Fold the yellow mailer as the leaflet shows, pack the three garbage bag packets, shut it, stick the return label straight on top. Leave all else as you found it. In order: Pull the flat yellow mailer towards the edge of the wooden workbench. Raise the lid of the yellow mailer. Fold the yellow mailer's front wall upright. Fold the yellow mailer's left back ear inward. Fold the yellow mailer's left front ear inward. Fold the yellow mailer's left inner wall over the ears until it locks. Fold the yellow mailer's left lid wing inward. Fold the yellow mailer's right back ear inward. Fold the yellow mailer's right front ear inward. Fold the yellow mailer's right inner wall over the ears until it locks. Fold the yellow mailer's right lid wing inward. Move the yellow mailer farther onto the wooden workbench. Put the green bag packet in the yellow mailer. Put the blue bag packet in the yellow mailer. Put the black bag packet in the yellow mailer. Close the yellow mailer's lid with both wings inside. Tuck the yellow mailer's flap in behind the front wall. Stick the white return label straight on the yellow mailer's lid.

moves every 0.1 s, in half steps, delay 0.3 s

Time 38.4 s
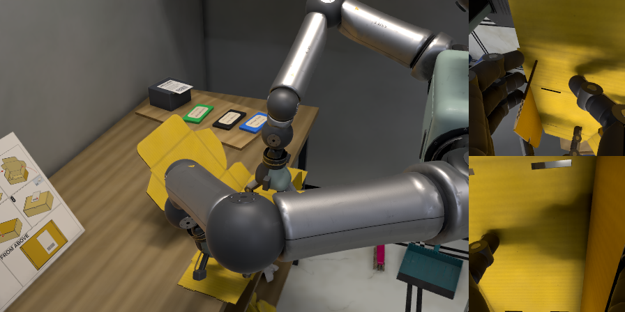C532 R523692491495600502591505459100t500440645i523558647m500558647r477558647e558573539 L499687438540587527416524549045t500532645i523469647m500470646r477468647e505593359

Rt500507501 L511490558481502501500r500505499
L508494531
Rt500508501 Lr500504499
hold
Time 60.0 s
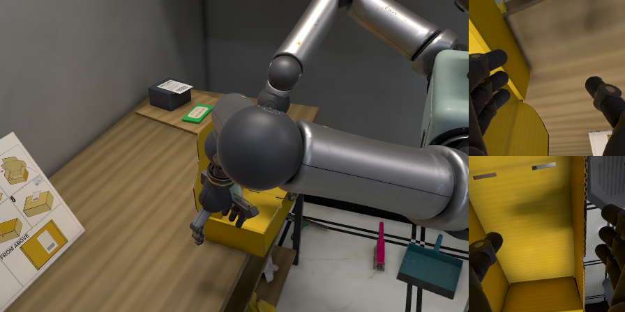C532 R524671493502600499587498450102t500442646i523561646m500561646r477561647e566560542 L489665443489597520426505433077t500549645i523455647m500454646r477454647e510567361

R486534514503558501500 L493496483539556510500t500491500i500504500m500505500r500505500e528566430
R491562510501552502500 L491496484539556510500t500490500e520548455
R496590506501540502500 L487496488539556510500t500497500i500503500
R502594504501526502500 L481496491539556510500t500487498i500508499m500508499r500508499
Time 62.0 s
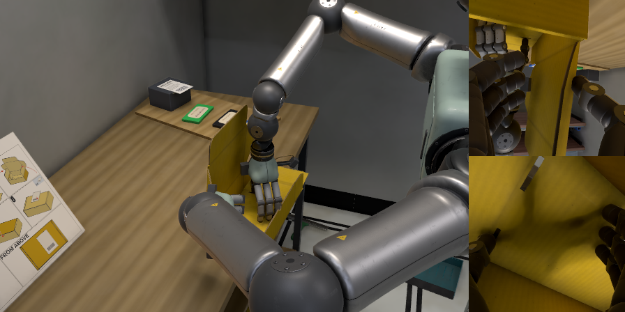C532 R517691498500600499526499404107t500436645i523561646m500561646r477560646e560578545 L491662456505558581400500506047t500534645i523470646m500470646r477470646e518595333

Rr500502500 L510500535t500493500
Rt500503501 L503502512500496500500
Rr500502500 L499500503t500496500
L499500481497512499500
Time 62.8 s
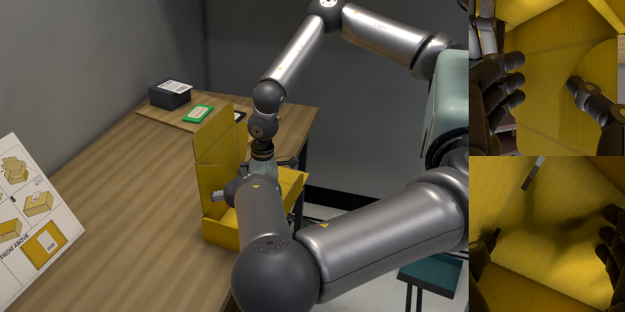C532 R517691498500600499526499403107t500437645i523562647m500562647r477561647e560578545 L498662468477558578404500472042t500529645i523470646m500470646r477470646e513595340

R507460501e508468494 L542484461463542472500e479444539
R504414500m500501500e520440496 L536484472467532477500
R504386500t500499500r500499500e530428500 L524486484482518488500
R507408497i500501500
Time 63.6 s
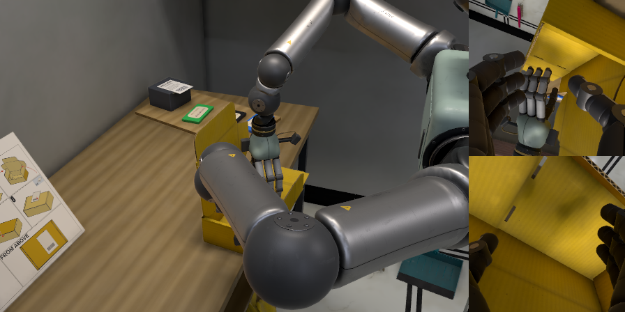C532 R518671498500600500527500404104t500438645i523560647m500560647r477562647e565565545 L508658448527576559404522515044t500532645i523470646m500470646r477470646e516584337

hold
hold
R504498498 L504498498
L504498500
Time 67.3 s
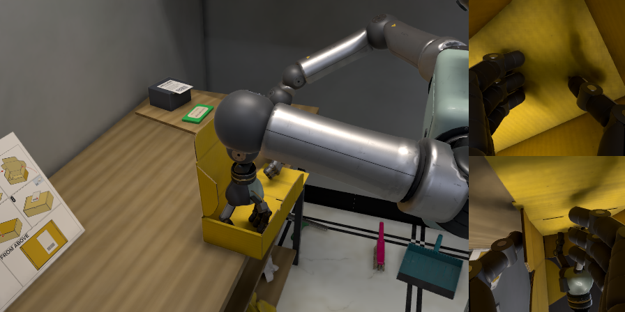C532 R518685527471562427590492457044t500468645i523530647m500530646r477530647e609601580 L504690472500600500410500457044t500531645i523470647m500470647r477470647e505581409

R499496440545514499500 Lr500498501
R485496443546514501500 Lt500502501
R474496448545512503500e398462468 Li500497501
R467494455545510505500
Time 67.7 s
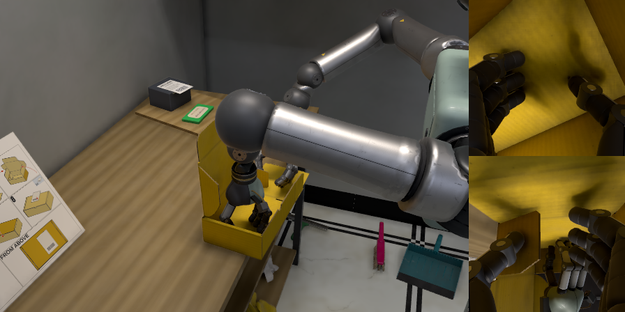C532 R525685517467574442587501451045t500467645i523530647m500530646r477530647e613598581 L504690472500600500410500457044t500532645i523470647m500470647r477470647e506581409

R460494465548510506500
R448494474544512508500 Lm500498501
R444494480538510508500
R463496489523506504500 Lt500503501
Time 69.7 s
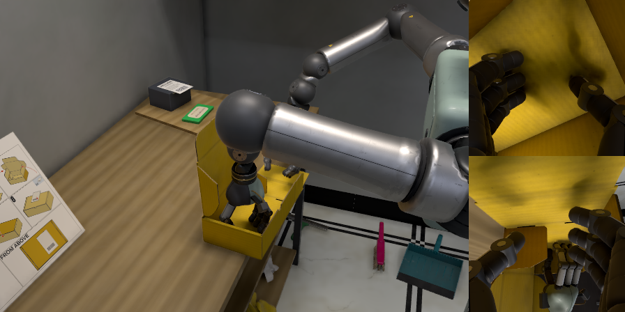C532 R533682526473579445589498454044t500468645i523530647m500530646r477530647e620594582 L504690473500600500410500457044t500532645i523469646m500470646r477470646e505581408

R519506451
R476504452
R456504466 Lm500496501
R446502483 Lr500496501
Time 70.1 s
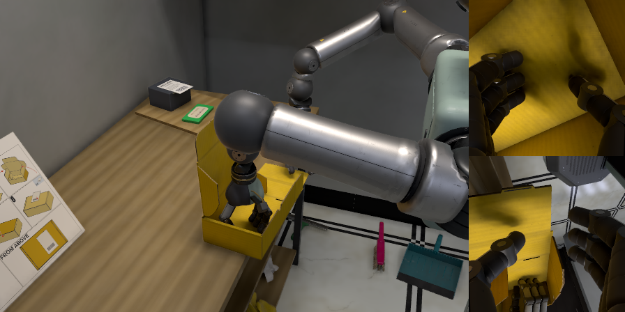C532 R549686528504587451592478468044t500468645i523530647m500530646r477530647e613590581 L504690473500600500410500457044t500532645i523469647m500470647r477470646e505581409

R439500499 Li500501501
R436500502 Lt500504502
R435500490502500499500
R442496470506498493500r500498500 Lr500496501
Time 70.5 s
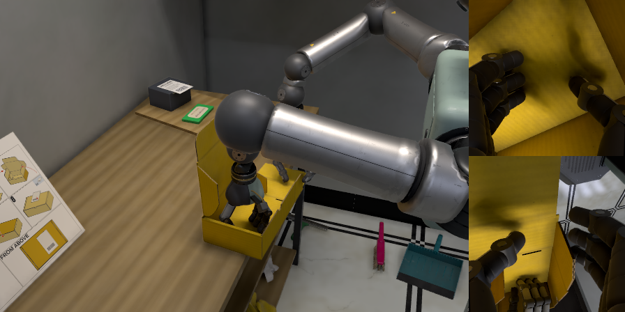C532 R541687521506588452592477469044t500468645i523530647m500530646r477531647e602590578 L504690473500600500410500457044t500532645i523469647m500470647r477470647e506581409

R451494455514498486500 Li500501500
R465490445518496480500r500498499
R479488439518496475500r500498499e408476428
R499488440518496475500
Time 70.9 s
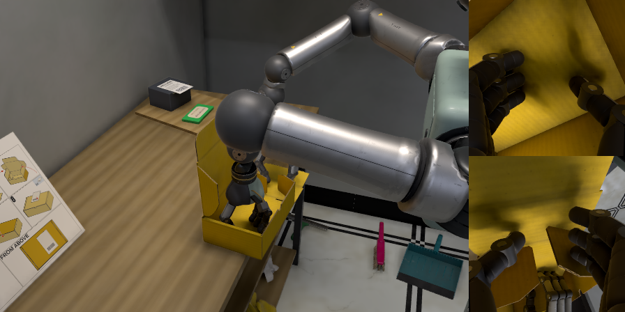C532 R529686519508588454592475469044t500468645i523530647m500530646r477532647e588589572 L504690473500600500410500457045t500533645i523469647m500470647r477470647e506581409

R516490439517498478500r500499500 Lt500503501
R520494453511498485500
R512498478506498493500r500501501
Rt500499500m500501500 Lm500497500
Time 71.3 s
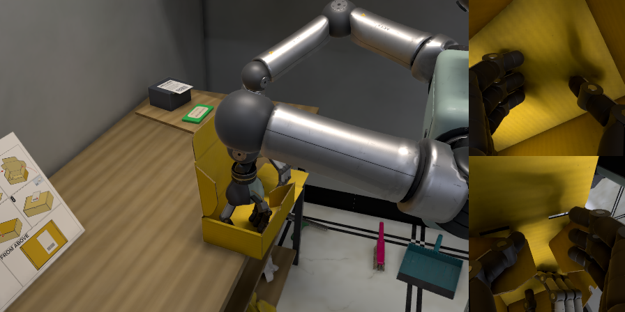C532 R524685508523591464588465468044t500468645i523530647m500530646r477530646e569585558 L504690473500600500410500457045t500532645i523469647m500469647r477469647e506581409

Li500502500
Rr500502500
Lr500496500
Rm500502500r500503500
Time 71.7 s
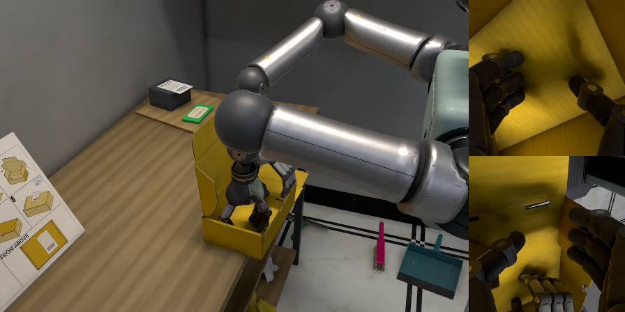C532 R527683501531591471585460466044t500468645i523530647m500530646r477529646e565584553 L504690473500600500410500457045t500532645i523469647m500469647r477469647e506581409

Lm500499500
hold
R497504525491502510500m500502501r500504501 Lm500500501r500499500
R492512570475504528500 Li500502500r500499501
R508512603471506540500m500500501 Lm500501500r500500501
R544508603481510538500m500499500r500500499 Lt500498500r500501500
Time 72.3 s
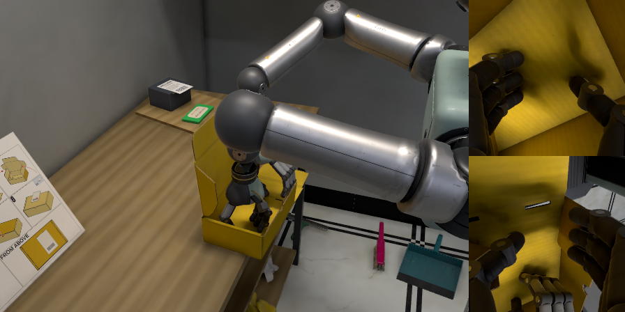C532 R527683501531590471585460466045t500468645i523530647m500530646r477529646e565584553 L504690473500600500410500457047t500533645i523469647m500468646r477467646e506581409

R569502584498516538500r500499499e668512582 Lt500492498i500504499m500504499r500504499
R580500562515524541500m500499499 Lt500488497i500505499m500505499r500505499
R580498547525532544500r500499500 Li500506499
R579498541527534545500 Lt500489498m500505500r500505500
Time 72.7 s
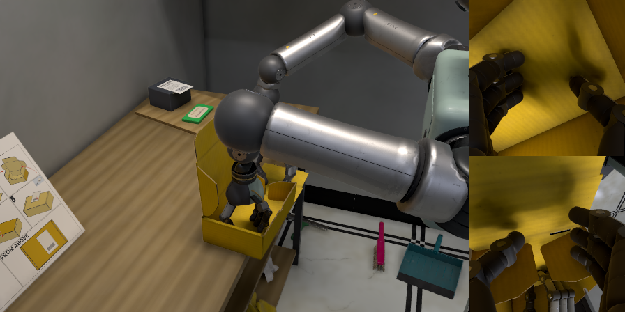C532 R528685516511589456591473468047t500467645i523530647m500532647r477532647e590589573 L504690473500600500410500457047t500533645i523469647m500468647r477467647e506581409

R575502534529532544500 Lt500494499i500503500
R570508534531530544500 Lt500499501i500501501m500502501
R554510527529522538500 Lt500502502i500499501m500501501r500501501
R533514517521512526500 Lt500503502m500500501
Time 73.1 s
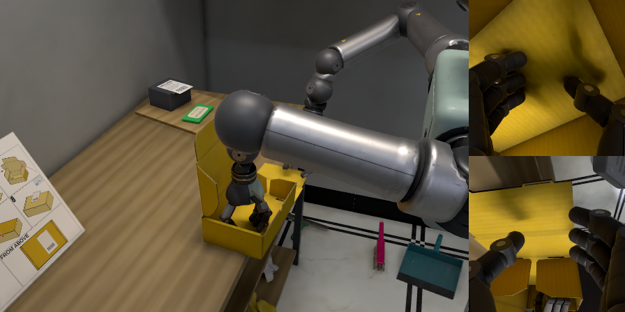C532 R546685531470591471584512447045t500467645i523530647m500530646r477531646e631595582 L505691473501600500410501457037t500526643i523472645m500471645r477470645e505582409

R515516509517504515500 Lt500504502i500498501m500499501r500500501
R510516509516502513500e541516479 Lt500505502
R510518509514502514500e555542466 Lt500506502
R507518501512502514500e543534474 Li500498501r500500501
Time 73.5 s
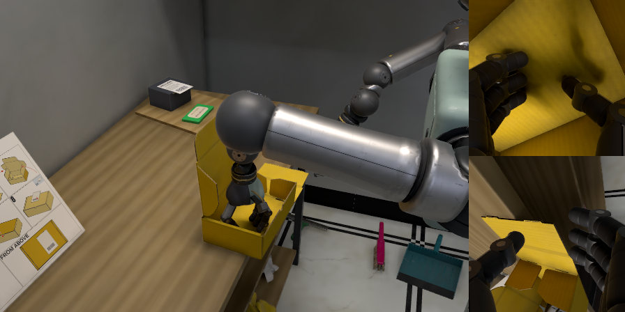C532 R558687537443582496567544440046t500467645i523530647m500530646r477531646e662605576 L505690473501600501410501457035t500524643i523473646m500472646r477471646e505582408

R506514500512502513500e520504490
R507508501e506490498 Lt500507502i500497501m500498501
Lr500499501
hold
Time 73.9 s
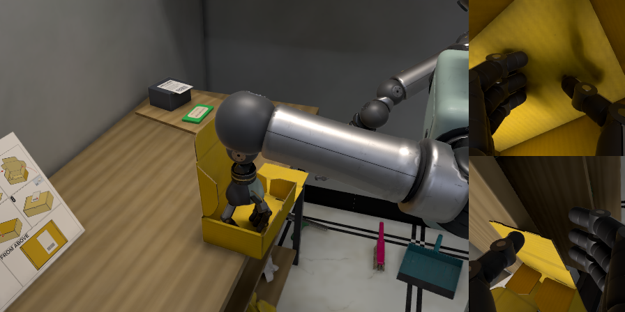C532 R559691539435575505561557445046t500467645i523530647m500530646r477531646e671611570 L505690473501600501410501457035t500524643i523473646m500472646r477471646e505582408

hold
hold
R496508500
R492514501e470488517
R494510500
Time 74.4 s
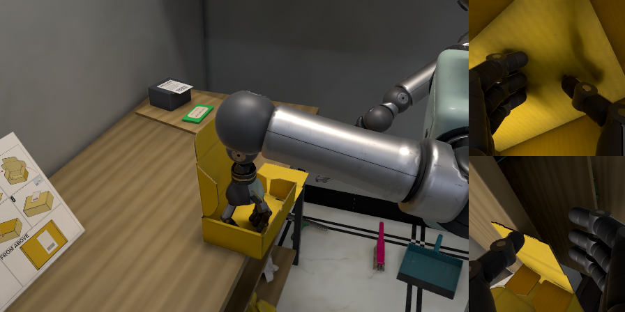C532 R560692540433574508559560446046t500467645i523530647m500531646r477531646e672610570 L505690473501600501410502457035t500524643i523473646m500472646r477471646e505582408

R496502500
R481498501
R465498504
R457500507502500499500
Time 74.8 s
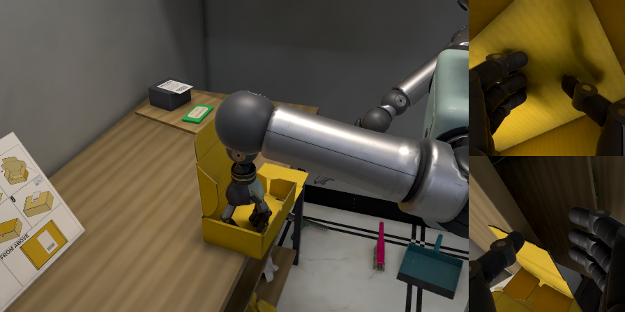C532 R559694540433574508559560446046t500467645i523530647m500531646r477531646e668608573 L505690473501600501410502457035t500524643i523473646m500472646r477471646e505582408

R459496506
R475476502
R491458499498502501500e514496497
R503464501489510505500e523492493
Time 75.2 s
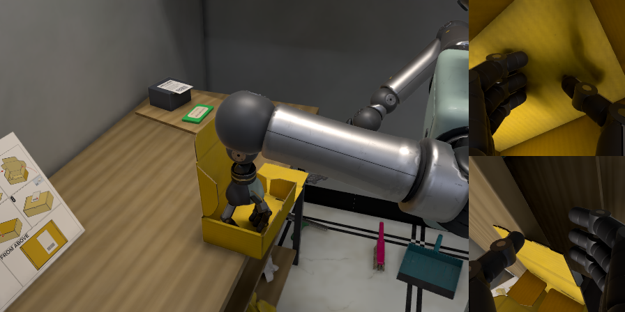C532 R552694541433574508560560447046t500467645i523530647m500531646r477531646e659606577 L505690473501600501410502457035t500524643i523473646m500472646r477471646e505582408

R505484502481520506500
R503492503475526508500r500499500
R500490504473526509500
R494486502471518508500r500498500
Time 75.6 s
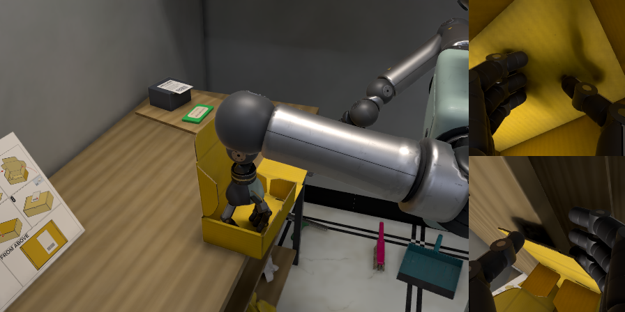C532 R550688542432573508556558441046t500467645i523530647m500531646r477531647e659604577 L505690473501600501410502457035t500524643i523473646m500472646r477471646e505582408

R489482500468508507500
R488482498466502505500
R488480496465502504500r500497500
R487478490466508497500
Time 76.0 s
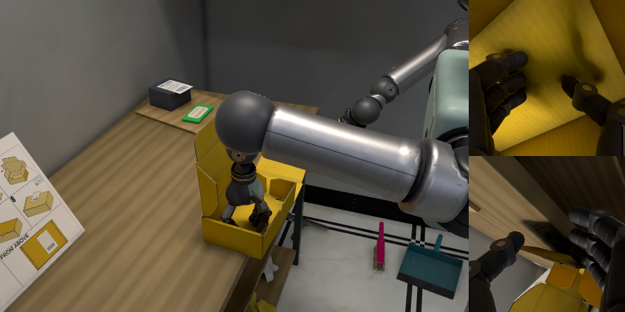C532 R550685542429570503542546422046t500467645i523530647m500531646r477532647e663604575 L505690473501600501410502457035t500524643i523473646m500472646r477471646e505582408

R487478484469514489500r500496500
R487478479470516484500
R488478477471518482500
R489478479471518482500r500497499
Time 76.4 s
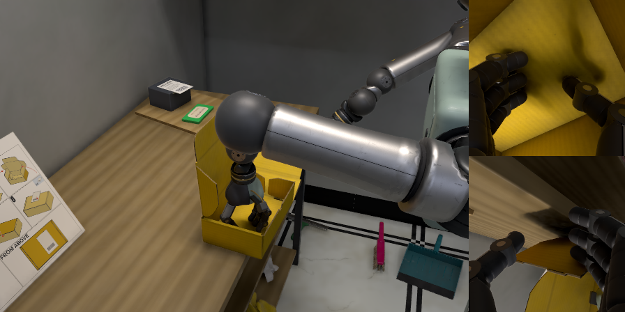C532 R548681541429569489538524411046t500467645i523530647m500531646r477532647e666603574 L504690473501600501410501457036t500525643i523473646m500472646r477472646e505582408

R486480477471518482500
R485482478473518481500
R484486476472516479500
R484490476471516477500
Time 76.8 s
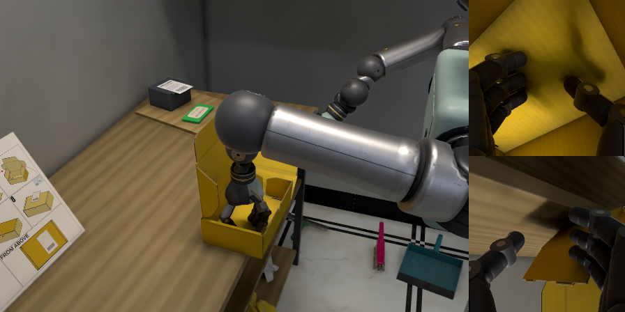C532 R546677537436575481527499404046t500467645i523530647m500531646r477530647e660602577 L504690473501600501410501457037t500527643i523472646m500472646r477472646e505582408

R484490476473518476500
R484490476474516478500r500501501
R483490475472516479500r500502501
R484492476472516479500
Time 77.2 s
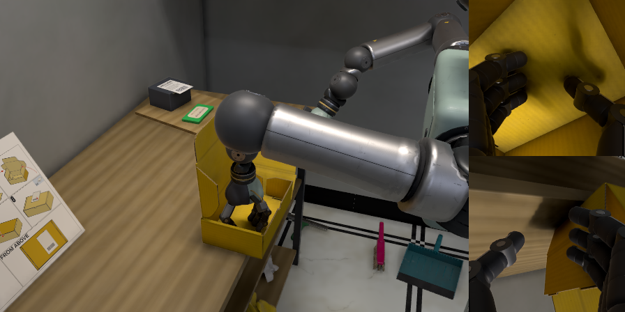C532 R543675532446579472513475404046t500467645i523530647m500531646r477528646e650601580 L504690473501600501410501457037t500527643i523472646m500472646r477472646e505582408

R482492477474516478500r500502500
R477492475472514479500r500502500
R474494474469510478500r500503500
R472496475469508478500
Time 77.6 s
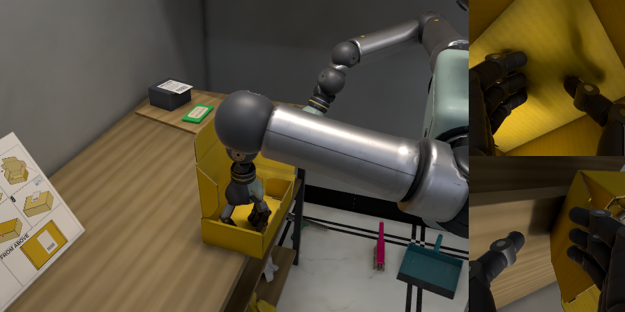C532 R539673527455580462496455411046t500467645i523530647m500531646r477529647e641600582 L504690473501600501410501457037t500527643i523472646m500472646r477472646e505582408

R470494474470506480500
R469494472470506480500r500502500
R472496475473506481500
R482498483482504488500r500499500
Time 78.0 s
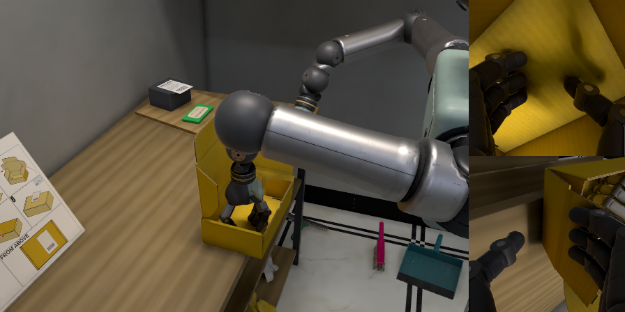C532 R534672521464577447480438424045t500467645i523530647m500530646r477530647e631599583 L504690473501600501410501457037t500527643i523472646m500472646r477472646e505581408

Rr500499500
Ri500502500
hold
Ri500502501
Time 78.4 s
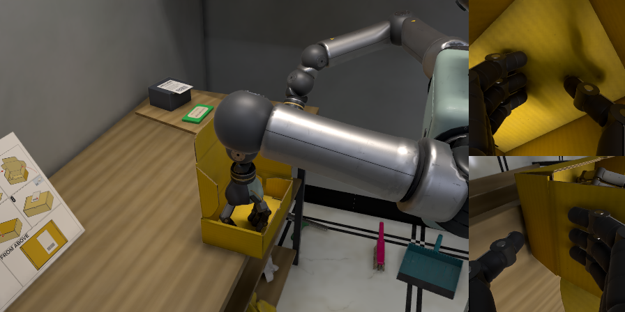C532 R529671517471571436470429436045t500467645i523529646m500530646r477531647e622600582 L504690473501600501410501457037t500527643i523472646m500472646r477472646e505581408

Ri500502501
R498500496
R496500495i500502500
hold
Ri500502500
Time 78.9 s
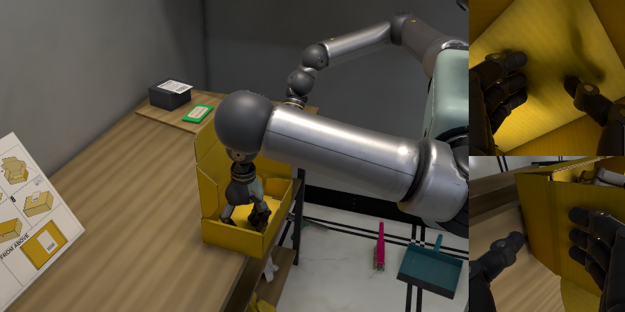C532 R529671517471571436470429436045t500467645i523530647m500530646r477531647e622600582 L504690473501600501410501457037t500527643i523472646m500472646r477472646e505581408

hold
hold
R484494483507496497500e465486499
R469490467515494494500e433476491
R468492464522494491500i500502501
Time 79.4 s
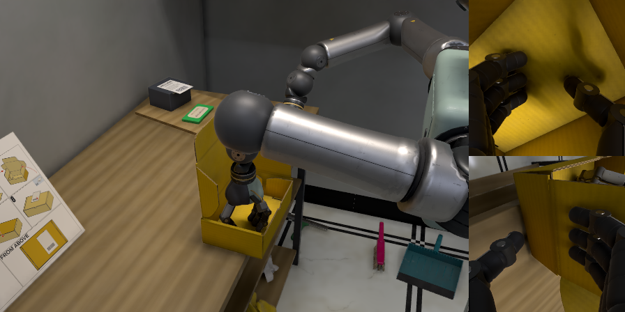C532 R529671517471571436471429436045t500467645i523530646m500530646r477531647e622600582 L504690473501600501410501457037t500527643i523472646m500472646r477472646e505581408

R476500467528496489500i500503501
R483508470530498488500
R488514475531500487500i500504501
R491518482531502487500r500502500
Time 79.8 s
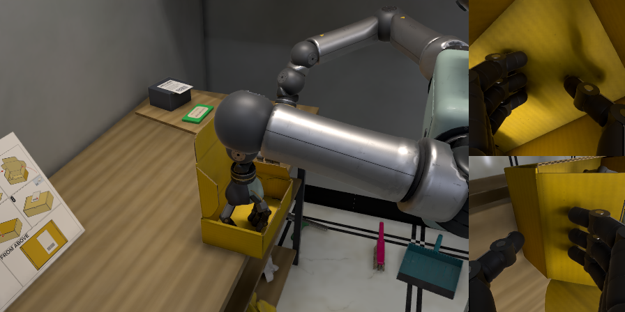C532 R524670512477579444470439426045t500467645i523529646m500530646r477529646e611596581 L504690473501600501410501457037t500527644i523472646m500472646r477472646e505581408

R491522489531502487500i500504501
R488526492533500486500r500501500
R486528493535500486500
R487528495537500485500
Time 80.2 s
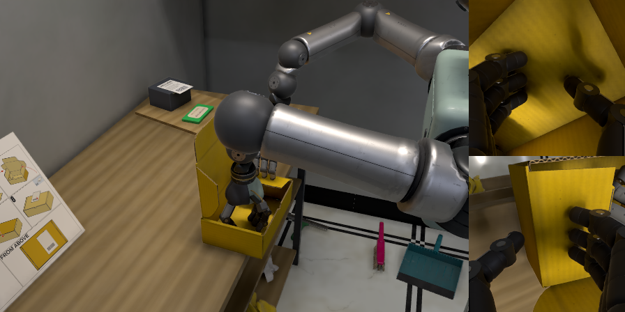C532 R522673508485592463465460415045t500467645i523531647m500530646r477530646e595591575 L504690473501600501410501457037t500527644i523472646m500472646r477472646e505581408

R488528496537500485500i500498499e413476430
R493528499535500486500r500499500e422468426
R501530502533502486500e434470428
R503538507520502492500i500499500m500499501e457496453
